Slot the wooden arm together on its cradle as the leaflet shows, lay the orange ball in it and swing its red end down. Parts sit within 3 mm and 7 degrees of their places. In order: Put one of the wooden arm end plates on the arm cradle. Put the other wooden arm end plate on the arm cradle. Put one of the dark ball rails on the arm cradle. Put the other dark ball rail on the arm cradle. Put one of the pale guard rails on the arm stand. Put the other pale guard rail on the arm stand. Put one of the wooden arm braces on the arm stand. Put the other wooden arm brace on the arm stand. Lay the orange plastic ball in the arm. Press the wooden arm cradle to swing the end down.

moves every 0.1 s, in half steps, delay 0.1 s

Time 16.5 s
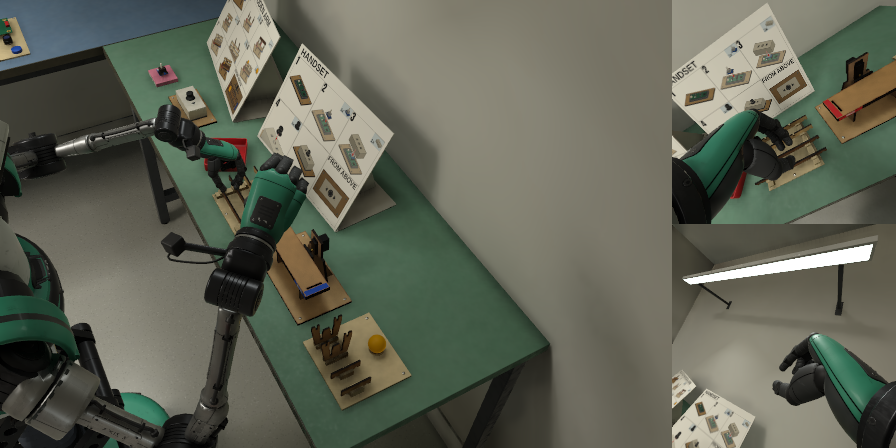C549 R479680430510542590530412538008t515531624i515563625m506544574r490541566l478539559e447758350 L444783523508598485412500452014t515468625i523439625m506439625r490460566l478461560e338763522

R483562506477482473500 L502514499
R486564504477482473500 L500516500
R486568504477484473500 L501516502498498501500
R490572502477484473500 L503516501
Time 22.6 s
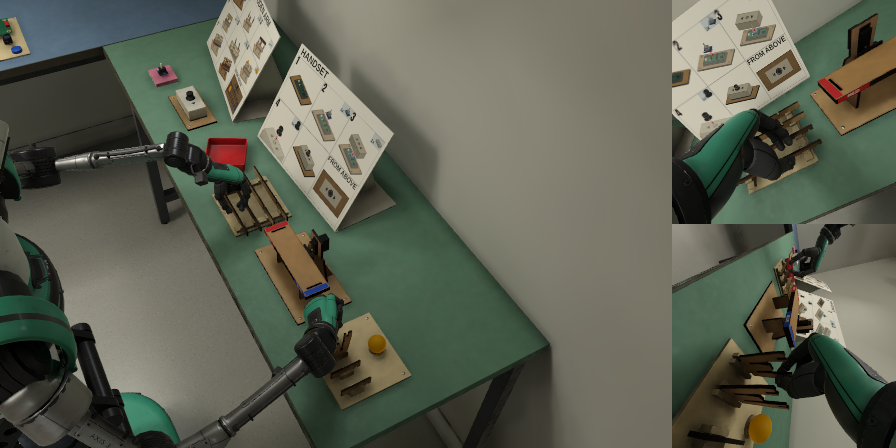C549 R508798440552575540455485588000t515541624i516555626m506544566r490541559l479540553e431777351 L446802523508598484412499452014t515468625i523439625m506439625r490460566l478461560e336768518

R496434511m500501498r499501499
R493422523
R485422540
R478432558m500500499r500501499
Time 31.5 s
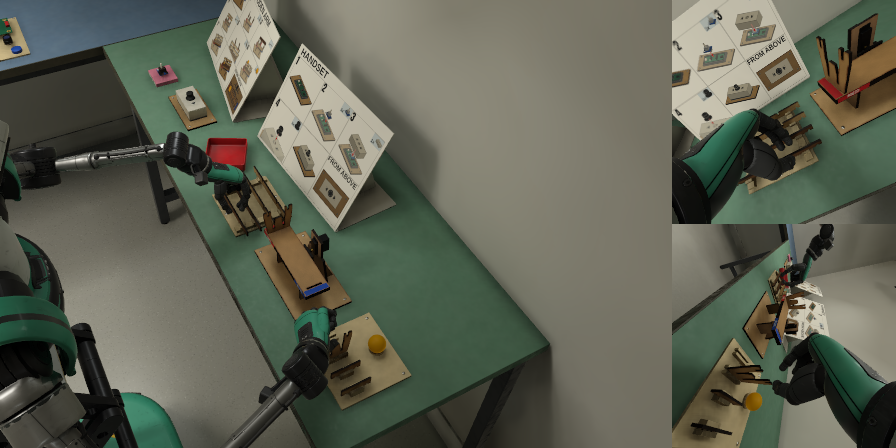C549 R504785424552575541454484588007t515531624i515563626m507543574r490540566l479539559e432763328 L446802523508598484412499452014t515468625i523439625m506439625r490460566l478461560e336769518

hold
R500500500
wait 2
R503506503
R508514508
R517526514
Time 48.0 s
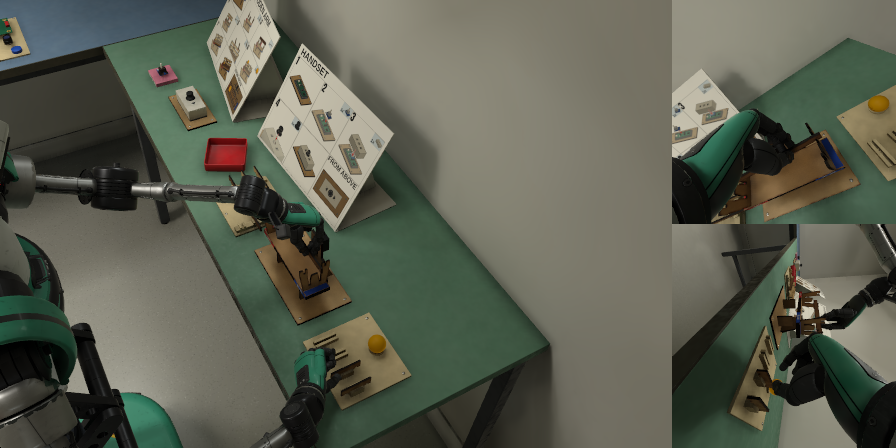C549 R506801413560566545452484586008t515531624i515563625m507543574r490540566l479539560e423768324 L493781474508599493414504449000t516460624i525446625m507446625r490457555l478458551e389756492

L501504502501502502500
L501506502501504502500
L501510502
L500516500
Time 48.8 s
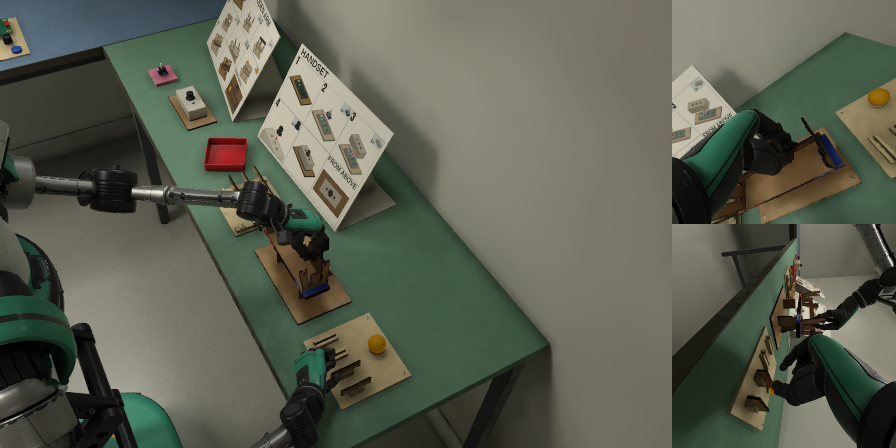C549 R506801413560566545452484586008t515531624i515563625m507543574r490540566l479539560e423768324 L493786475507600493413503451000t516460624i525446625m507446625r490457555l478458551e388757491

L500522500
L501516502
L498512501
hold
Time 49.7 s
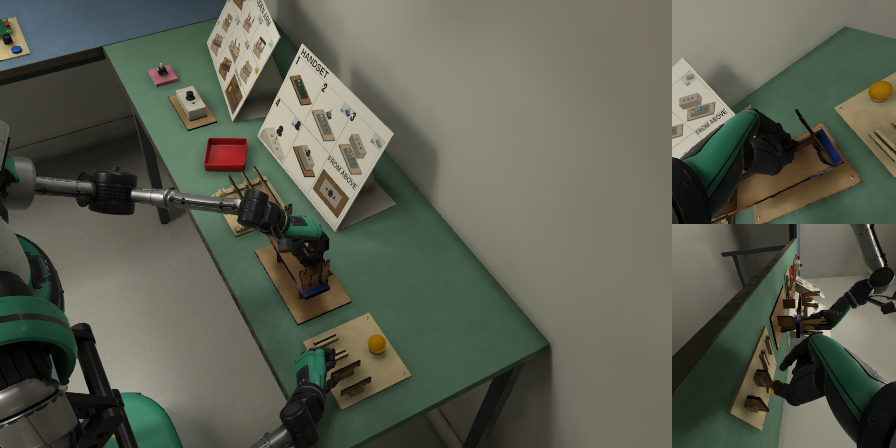C549 R506801413560566545452484586008t515531624i515563625m507543574r490540566l479539560e423768323 L493791475507600493413503450000t516460624i525446625m507446625r490457555l478458551e387759492

Lt501493498i499504499m499504499
Lt500501500i500501500m500501500
Li500499500m500499500
Lt500501500i500498500m500498500
Lt500501500i500497500m500497500
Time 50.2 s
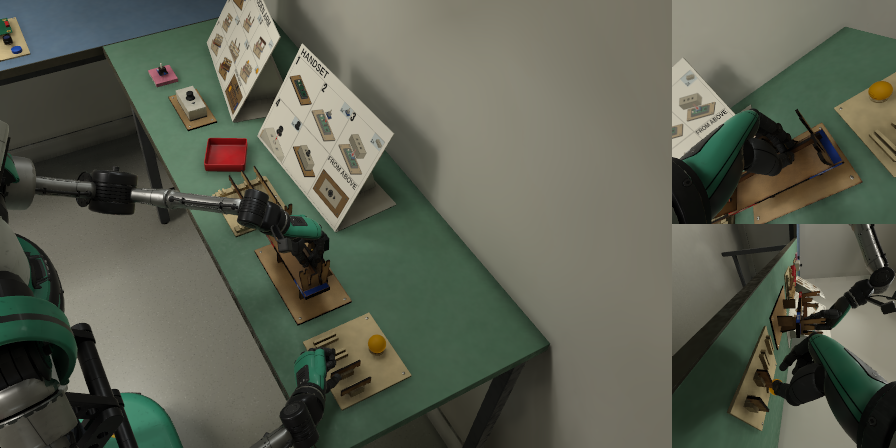C549 R506801413560566545452484586008t515531624i515563625m507543574r490540566l479539560e423768323 L493791475507600493413503450002t516462624i525446626m507445626r490457555l478458551e387759492

Lt500502500i500497500m500497500
Lt500506500i500495500m500495500r500502504l500501503
Lt500504500i499496500r500501503
Lt499503500m499497499r500502507l501502506
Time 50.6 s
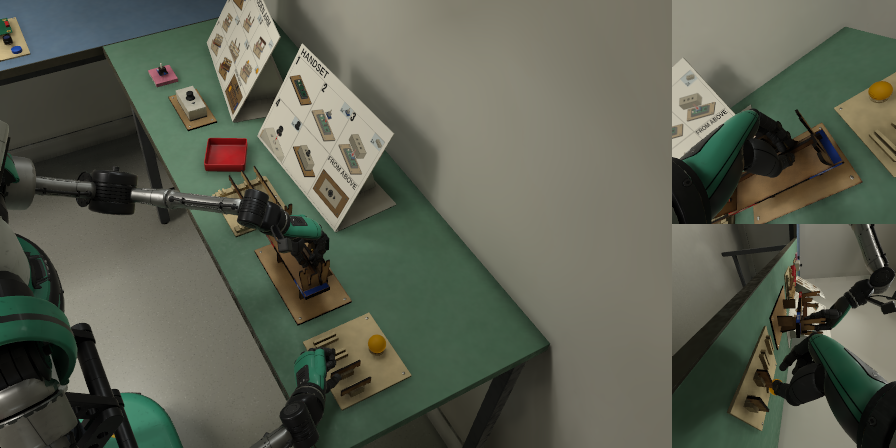C549 R506801413560566545452484586008t515531624i515563625m507543574r490540566l479539560e423768323 L493791475507600493413503450008t516464624i525442626m507441626r490458556l478458551e387759492

Lr500501504l500501503
Ll500500503
Lr500500502l500500502
L498496501r500500502
L498488501r500500502
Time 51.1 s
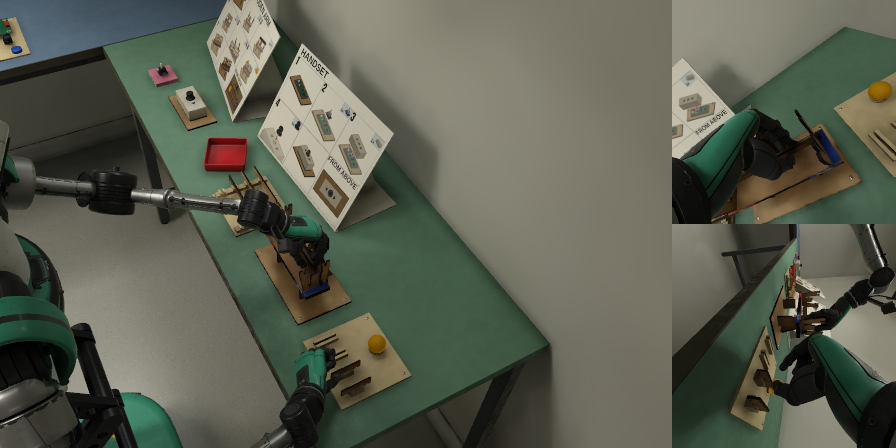C549 R506801413560566545452484586008t515531624i515563625m507543574r490540566l479539560e423768323 L493791474507600493413503451013t515467624i524439626m506439625r490460562l478460557e387759492

L499474503r500500502l500500501
L497456503r500500502
L493440510
L487428519l501501501
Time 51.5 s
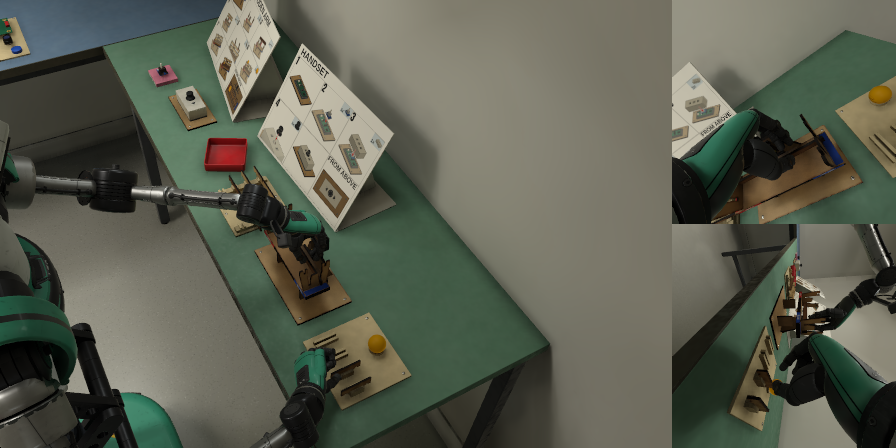C549 R506801413560566545452484586008t515531624i515563625m507543574r490540566l479539560e423768323 L493786475507600493413503450013t515467624i524439626m506438625r490460565l478460559e388757492

L477430537
L462448557498502501500
L450472575
L442488585496500500500e444512562
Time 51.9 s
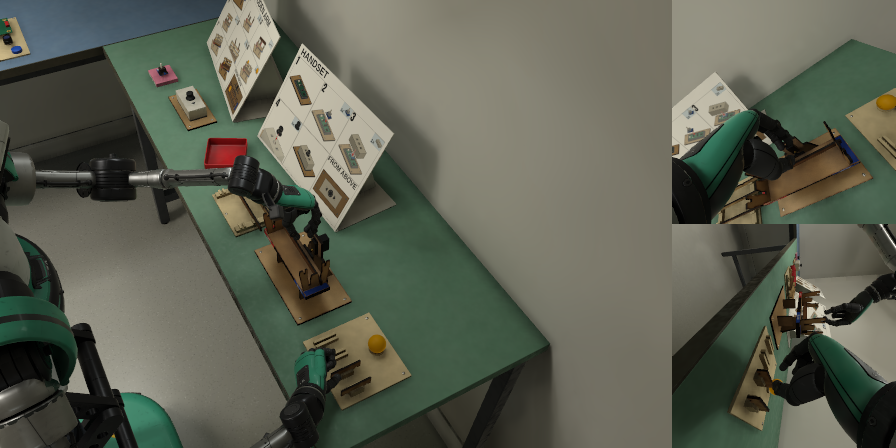C549 R506801413560566545452484586008t515531624i515563625m507543574r490540566l479539560e423768323 L488773482507599493413503451013t515467624i524439626m506438625r490460566l479461559e386755498

L438498591495500498500
L439500593
L438500591496502500500
L437498589496502500500
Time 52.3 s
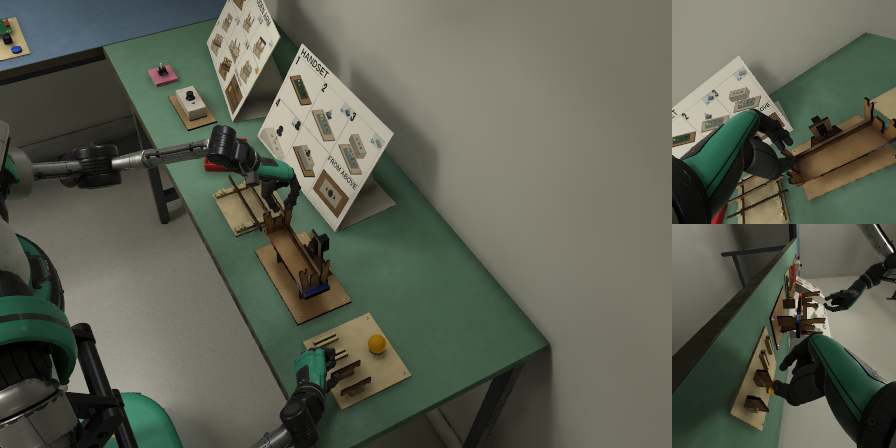C549 R506801413560566545452484586008t515531624i515563625m507543574r490540566l479539560e423768323 L476772500508599490413503451014t515467624i524439626m506438625r490460566l479461559e373758511

L440506586496502500500
L444518580
L450534570498500501500
L455554557
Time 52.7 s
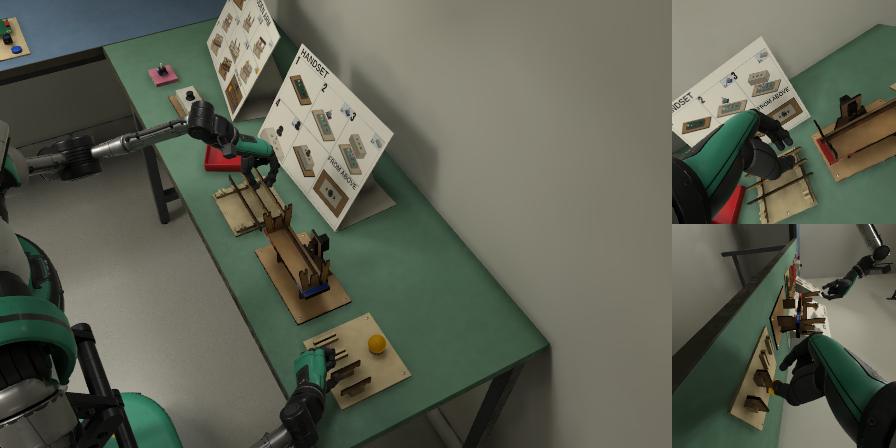C549 R506801413560566545452484586008t515531624i515563625m507543574r490540566l479539560e423768323 L463773518509599487413502452013t515467624i524439626m506438625r490460566l479461559e359760519

L459568547
L462576543e442514508
L464576542e446510507
L465574540
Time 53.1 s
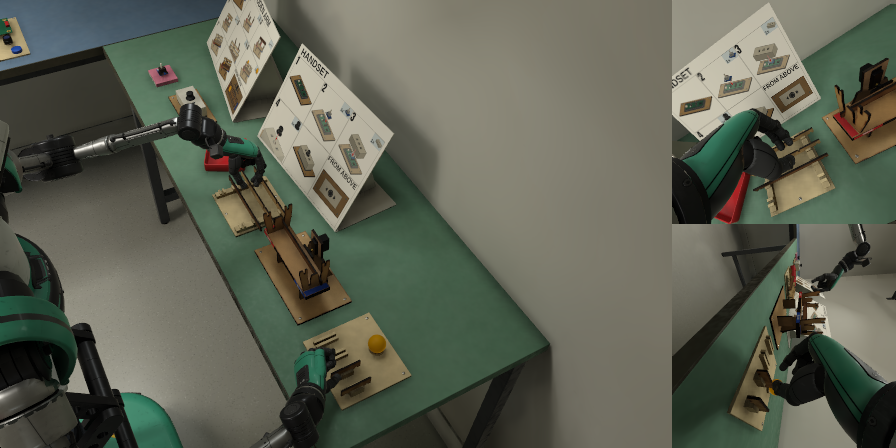C549 R506801413560566545452484586008t515531624i515563625m507543574r490540566l479539560e423768323 L454786529509599487413501452014t515467624i524439626m506438625r490460566l479461559e347763521

L469562534
L477544523
L489524514
hold
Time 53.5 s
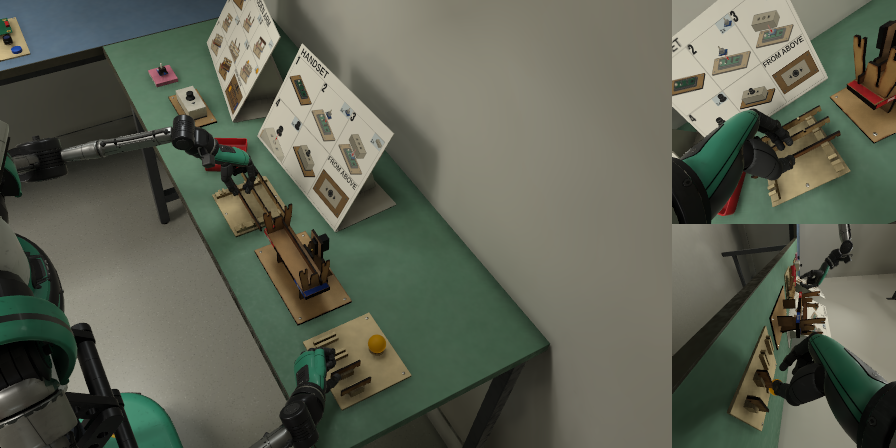C549 R506801413560566545452484586008t515531624i515563625m507543574r490540566l479539560e423768323 L448799536508599487413501452014t515467624i524439626m506438625r490460566l479461559e338765521

L500502500
hold
hold
hold
L500504500
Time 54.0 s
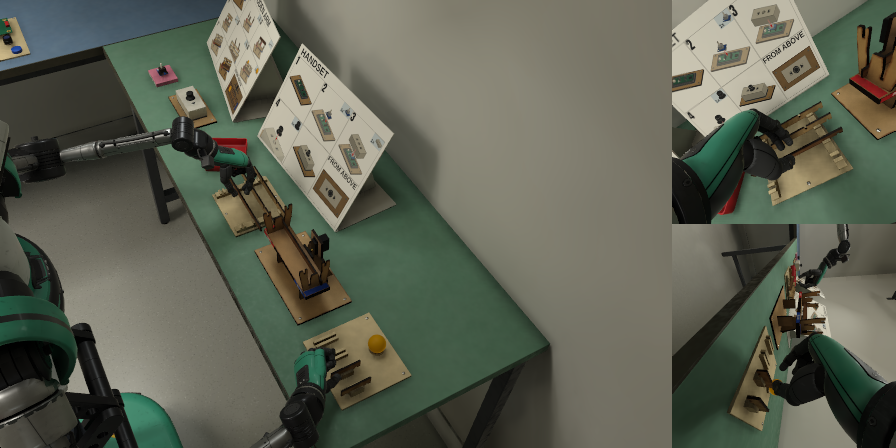C549 R506801413560566545452484586008t515531624i515563625m507543574r490540566l479539560e423768323 L448801536508599487413501451014t515467624i524439626m506438625r490460566l479461559e338765521

L503512501498500501500
L505526502
L506534504497498499500
L503536503
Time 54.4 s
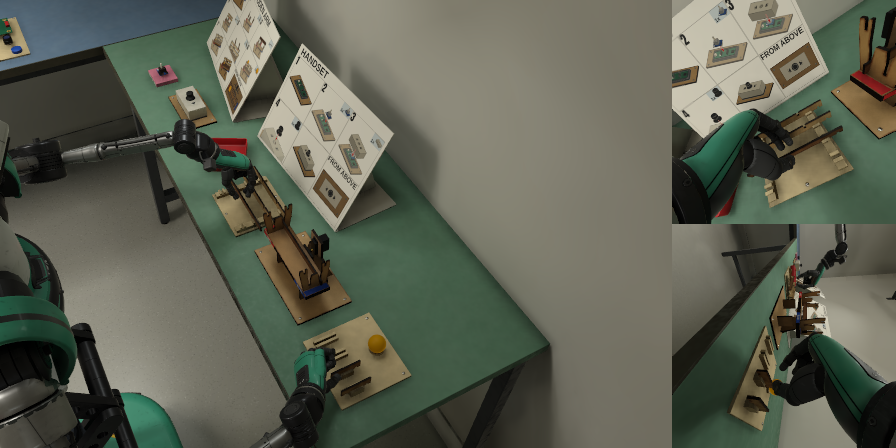C549 R506801413560566545452484586008t515531624i515563625m507543574r490540566l479539560e423768323 L448804537508599486413500451014t515467624i524439626m506438625r490460566l479461559e339766521

L502532504
L503522501
L500512500
L500504500
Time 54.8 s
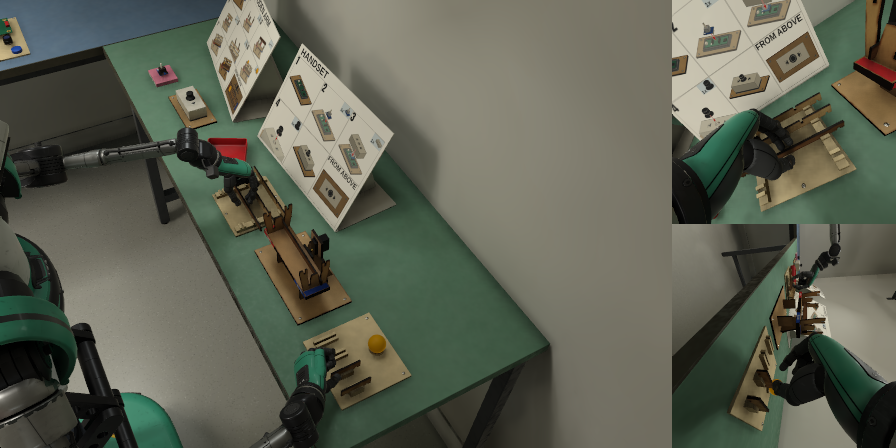C549 R506801413560566545452484586008t515531624i515563625m507543574r490540566l479539560e423768323 L449810537509599485413500451013t515467624i524439626m506438625r490460566l479461559e339767519

L500500500
hold
hold
hold
Lt500497500i500504500m500502500
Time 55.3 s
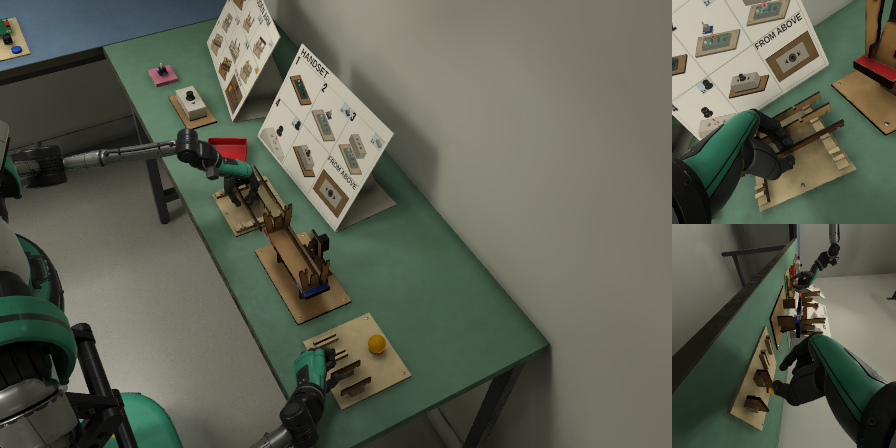C549 R506801413560566545452484586008t515531624i515563625m507543574r490540566l479539560e423768323 L449810537509599485413500451013t515467624i524439626m506438625r490460566l479461559e339768519

Lt500495500i500506500m500504500
Lt500495500i500506499m500504500
Lt500495500i500507499m500504500
Lt500495500i500502499m500504500
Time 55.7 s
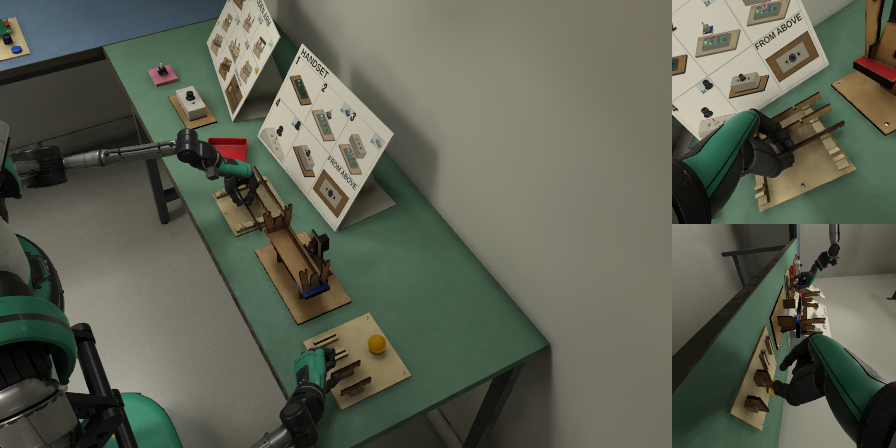C549 R506801413560566545452484586008t515531624i515563625m507543574r490540566l479539560e423768323 L449810537509599485413500451006t515463624i524444626m506442625r490460566l479461559e339768519

Lt500495500m500505500
Lt500499500i499502500m500501500
Lt501494498i499505499m500502499r500500499l500500499
Lt501489496i498508498m500505497r500500497l500500497
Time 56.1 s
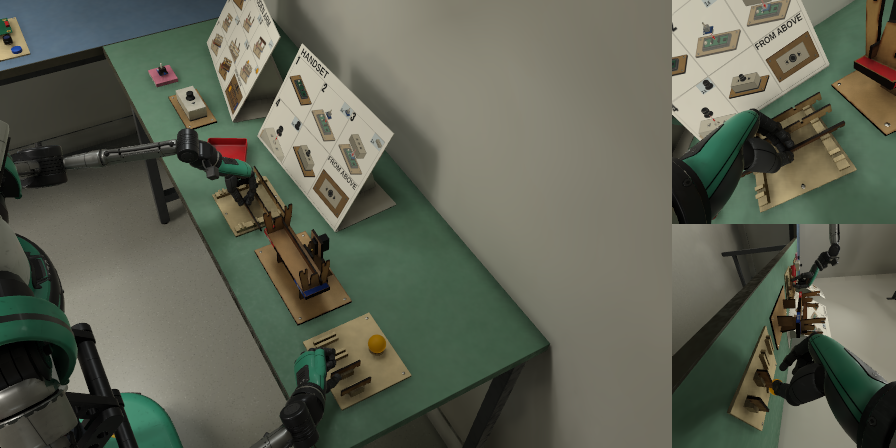C549 R506801413560566545452484586008t515531624i515563625m507543574r490540566l479539560e423768323 L449810537509599485413500451002t515461625i524444626m506444626r490460566l479461559e339768519

Lt502486494i498509496m500507496l501500497
Lr500500497
Lt501486495i498510497m499508497r500500497l501499498
Lm499507497l500500498
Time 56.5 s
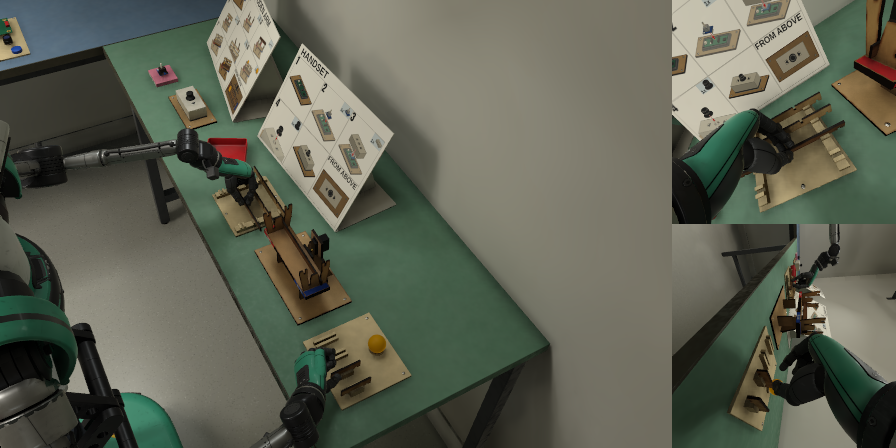C549 R506801413560566545452484586008t515531624i515563625m507543574r490540566l479539560e423768323 L449811537509599485413500451000t515459624i524445626m507444625r490460563l479461557e339768519

Lr500500497l500500498
Li497510496r500500497l500500498
hold
L497494499r500499497l500499498
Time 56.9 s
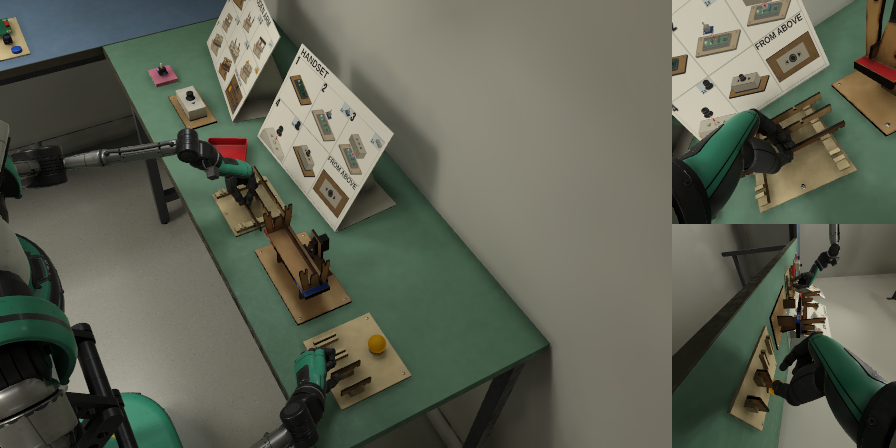C549 R506801413560566545452484586008t515531624i515563625m507543574r490540566l479539560e423768323 L449810537509599485413500451000t515459624i525445626m506445625r491460560l479461554e339768519

L497488499
L499468498
L499448498r499499499l500499499
L499424498
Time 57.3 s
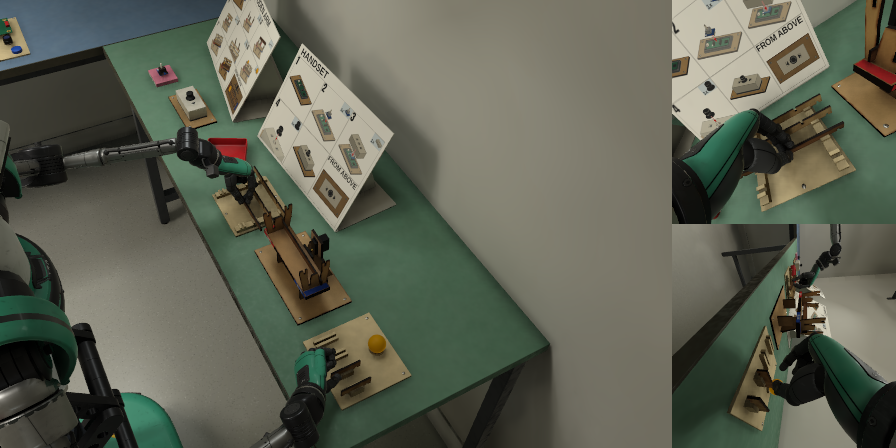C549 R506801413560566545452484586008t515531624i515563625m507543574r490540566l479539560e423768323 L449808537509599485413500451000t515459624i524446626m506445625r491459557l479460552e339767519

L500410496
L504398494r500499499l500499499
L508398488
L517404475
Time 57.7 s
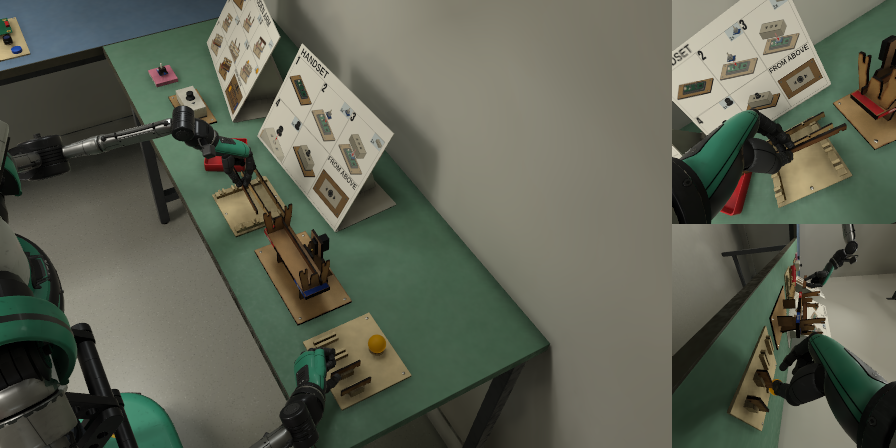C549 R506801413560566545452484586008t515531624i515563625m507543574r490540566l479539560e423768323 L449790536509598485413501450000t515460624i524446626m506445625r490458556l478459551e341763522

L526416460
L535436447
L544458432
L549478423
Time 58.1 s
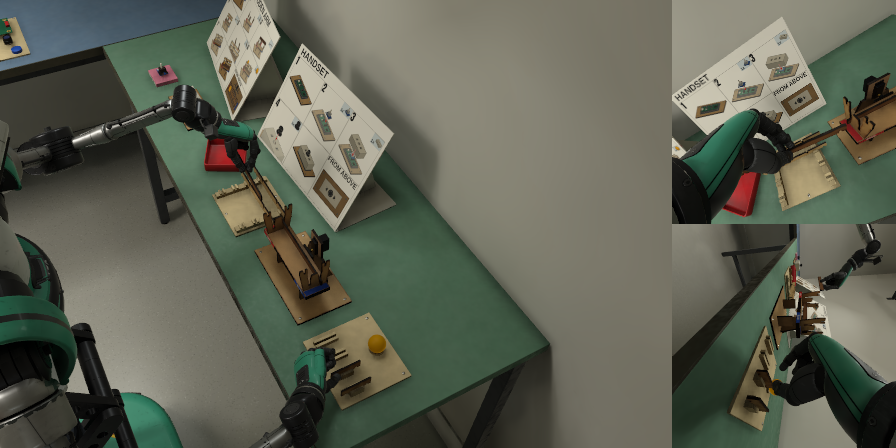C549 R506801413560566545452484586008t515531624i515563625m507543574r490540566l479539560e423768323 L454773529509598485413501450000t515460624i524446626m506445625r490458556l478458551e350759523

L551492418
L553498417
L553500417
L553500417e558494468
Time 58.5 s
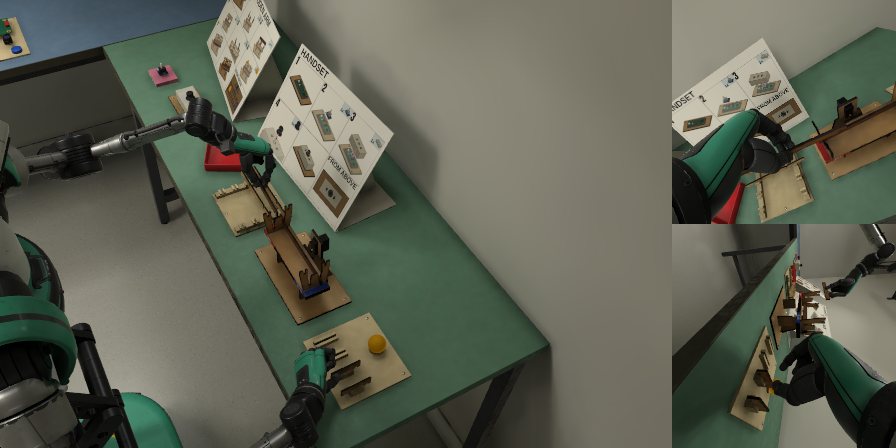C549 R506801413560566545452484586008t515531624i515563625m507543574r490540566l479539560e423768323 L465770512509599485413500451000t515460624i524446626m506445625r490458556l478458551e362759517

L552500415e556490464
L552500415498500501500
L551500418
L545504429
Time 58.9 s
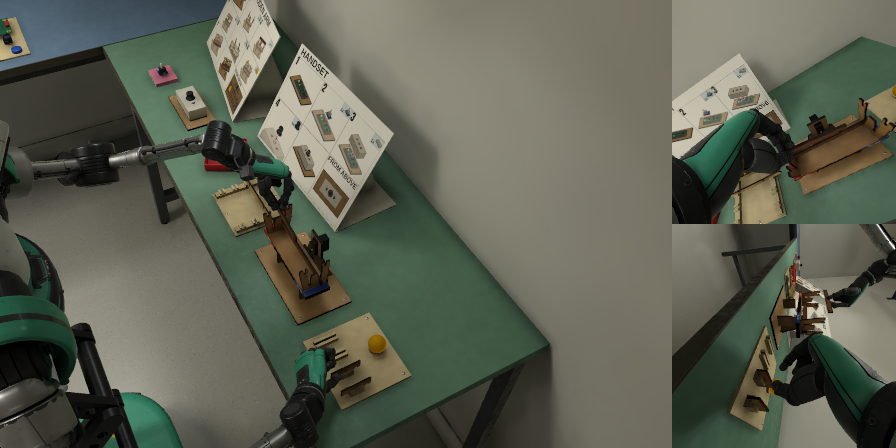C549 R506801413560566545452484586008t515531624i515563625m507543574r490540566l479539560e423767323 L476770495508599485413500451000t515460624i524446626m506445625r490458556l478458551e375757510

L536504442
L523504463
L510506483
L502504495
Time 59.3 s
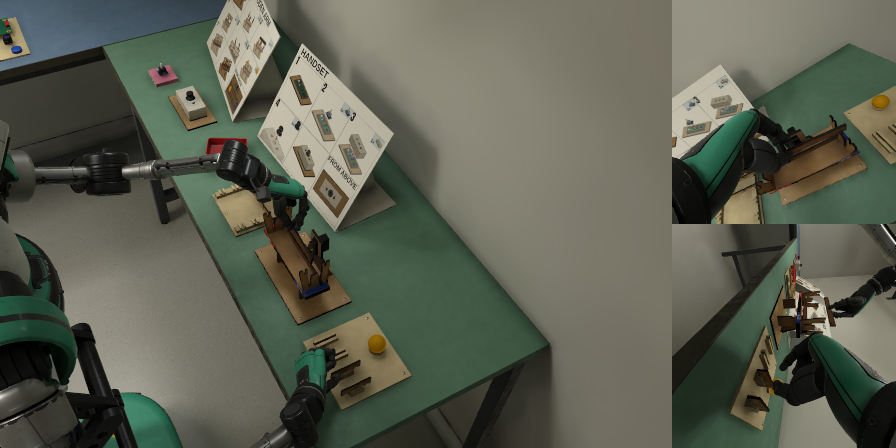C549 R506801413560566545452484586008t515531624i515563625m507543574r490540566l479539560e423768324 L484771482508599485413499451000t515460624i524446626m506445625r490458556l478458551e383756502

hold
hold
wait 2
L498504501499498498500
L497510499499496498500
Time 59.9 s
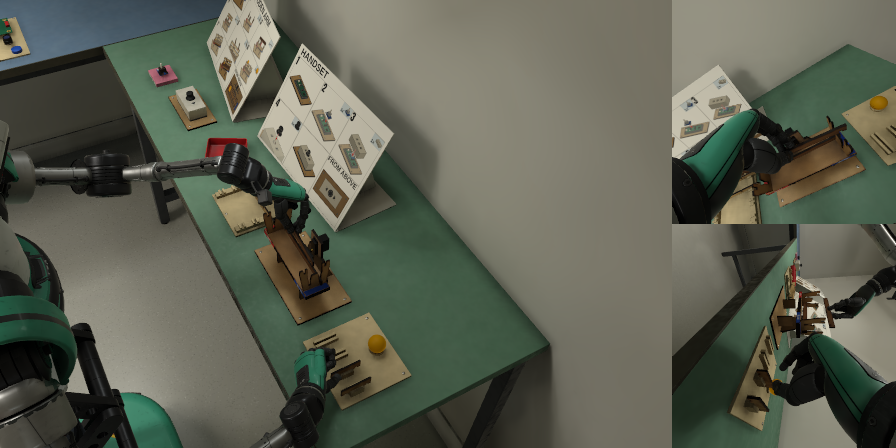C549 R506801413560566545452484586008t515531624i515563625m507543574r490540566l479539560e423768324 L484772482508598485413500451000t515460624i524446626m506445625r490458556l478458551e383756501

L497520497499494498500
L496530495498494496500
L494534496
L495532498
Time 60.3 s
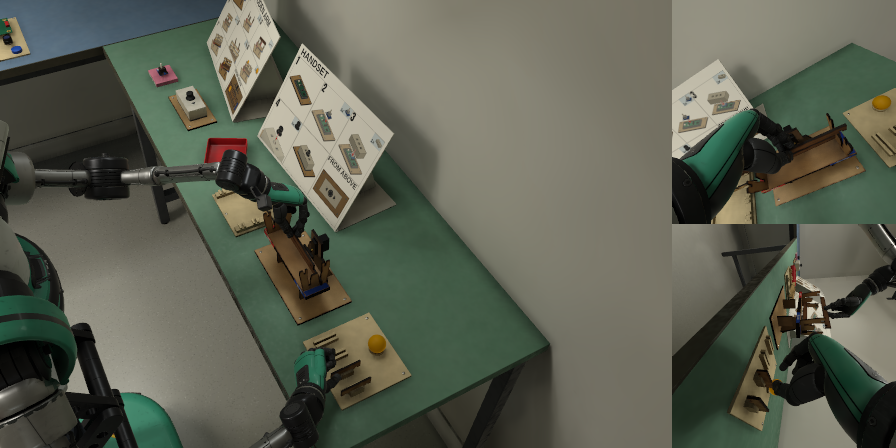C549 R506801413560566545452484586008t515531624i515563625m507543574r490540566l479539560e423768324 L484775481511598484415501448000t515460624i524446626m506445625r490458556l478458551e381759501

L497520499500498500500
L498512501
L498504501
hold
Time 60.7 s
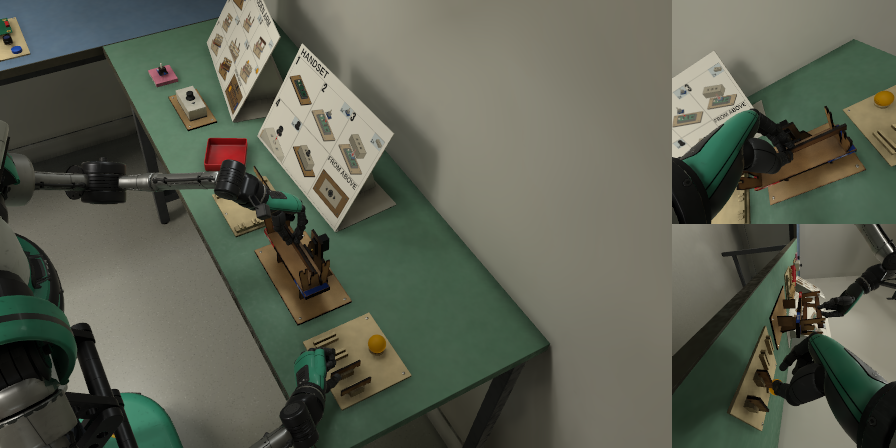C549 R506801413560566545452484586008t515531624i515563625m507543574r490540566l479539560e423768324 L483780481511598484415501447000t515460624i524446626m506445625r490458556l478458551e379761501

hold
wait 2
L499502498
L497504499
L497508497
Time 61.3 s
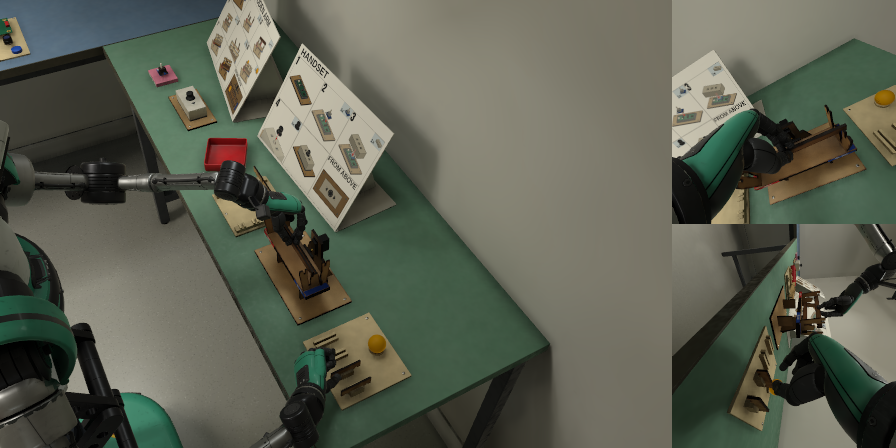C549 R506801413560566545452484586008t515531624i515563625m507543574r490540566l479539560e423768324 L483781481511598484415501447000t515460624i524446626m506445625r490458556l478458551e379761501

L497512497499502503500
L497520497
L497524499
L500528500
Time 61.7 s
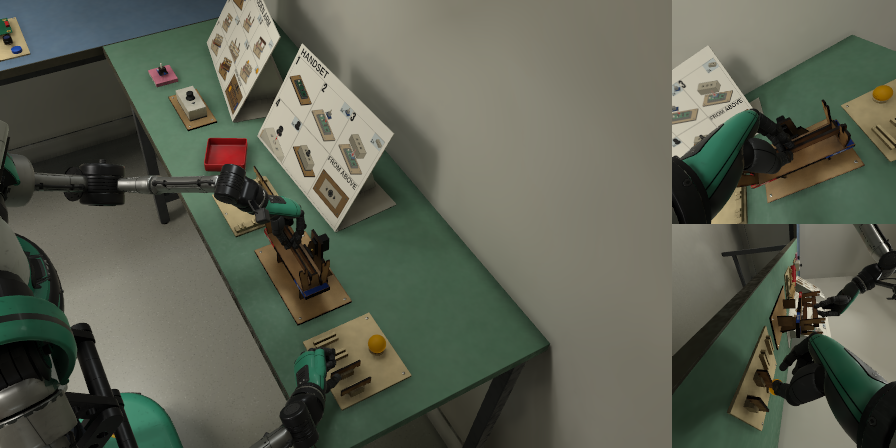C549 R506801413560566545452484586008t515531624i515563625m507543574r490540566l479539560e423768324 L482784480510598484415500448000t515460624i524446626m506445625r490458556l478458551e378762501

L500526500
L500524500
L500520500
L500514500
